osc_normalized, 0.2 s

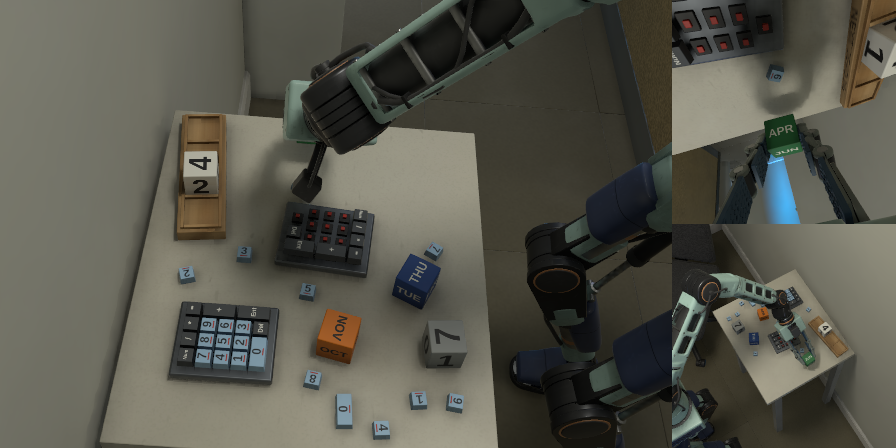R 561 -45 75, 10 -64 -76, 99 6 8, 39. Camera 564 632 800, -4 -58 -81, -100 -3 6

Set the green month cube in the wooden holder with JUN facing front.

[0.067, -0.012, 0.083, 0.141, -0.108, -0.134, 0.56]
